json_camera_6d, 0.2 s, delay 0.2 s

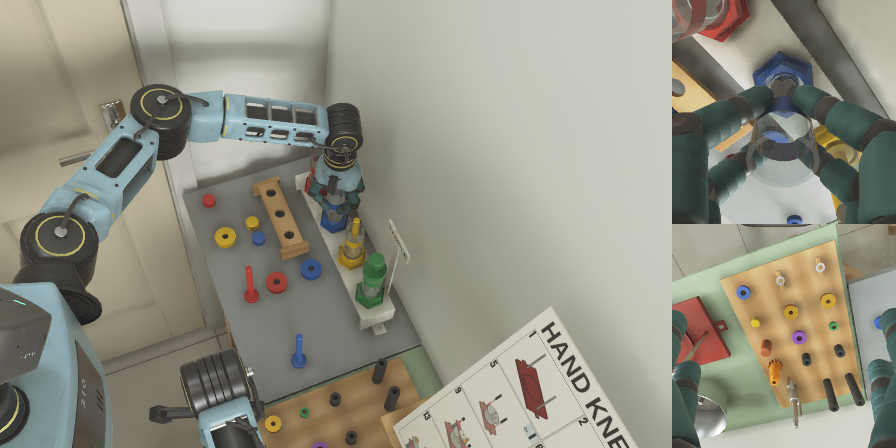R -150 297 1012, -5 52 85, -8 -85 51, 112, tips 19 -66 131, 19 66 131, -19 66 131, -19 -66 131. L 0 -48 1412, -5 52 85, 95 28 -11, 10, tips 19 13 130, 19 -14 130, -19 -15 130, -19 14 130. Base. Camera 1308, 5 -52 -85
{"right": {"position": [-0.150, 0.297, 1.012], "rotation": [-0.995, 0.045, -0.089, -0.084, -0.854, 0.513], "gripper": 0.112, "thumb": [0.019, -0.066, 0.131], "index": [0.019, 0.066, 0.131], "middle": [-0.019, 0.066, 0.131], "ring": [-0.019, -0.066, 0.131]}, "left": {"position": [0.000, -0.048, 1.412], "rotation": [0.293, -0.809, 0.509, 0.955, 0.276, -0.111], "gripper": 0.010, "thumb": [0.019, 0.013, 0.130], "index": [0.019, -0.014, 0.130], "middle": [-0.019, -0.015, 0.130], "ring": [-0.019, 0.014, 0.130]}, "base": [0.000, 0.000, 0.000]}

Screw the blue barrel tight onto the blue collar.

{"right": {"position": [-0.150, 0.297, 1.012], "rotation": [-0.995, 0.045, -0.089, -0.084, -0.854, 0.513], "gripper": 0.112, "thumb": [0.019, -0.066, 0.131], "index": [0.019, 0.066, 0.131], "middle": [-0.019, 0.066, 0.131], "ring": [-0.019, -0.066, 0.131]}, "left": {"position": [0.001, -0.049, 1.411], "rotation": [0.289, -0.811, 0.508, 0.956, 0.270, -0.114], "gripper": 0.016, "thumb": [0.019, 0.016, 0.130], "index": [0.019, -0.017, 0.131], "middle": [-0.019, -0.018, 0.130], "ring": [-0.019, 0.018, 0.131]}, "base": [0.000, 0.000, 0.000]}
